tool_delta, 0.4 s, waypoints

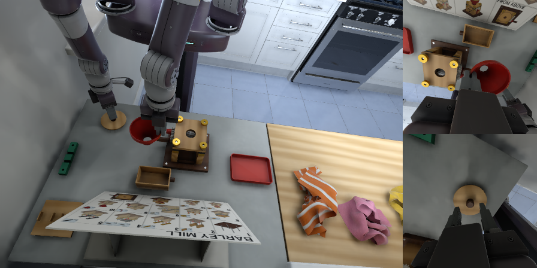R -256 649 504, 0 100 0, -50 0 87, 44. L -44 511 344, -1 100 0, -100 -1 3, 4. Base. Camera 716, 12 83 55, 99 -15 0

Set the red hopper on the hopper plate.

R500500500500501506500 L476403474500500523496 B500500500
